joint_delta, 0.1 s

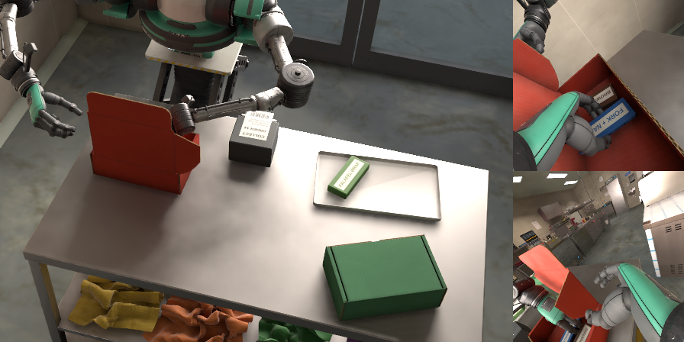R joints 92 68 -81 100 135 -33 23, 573 -136 169, -11 90 -42, 99 12 0, 53, tips 15 13 124, 24 81 126, 6 81 125, -9 40 66, -21 40 60. L joints 90 39 -81 91 107 -64 -44, 519 41 24, 1 0 -100, 0 100 0, 40, tips 17 -18 124, 24 -74 125, 7 -72 125, -10 -43 56, -22 -42 51. Torso joints 201. Base. Camera 1796 601 1474, -67 -14 -73, -25 97 5

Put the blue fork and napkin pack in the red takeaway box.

R499499501497502499498499t500500500i500500500m500501499l500500500 L495485495493491507505485t500494500i499503500m500503499r500501500l501500501 B500500500
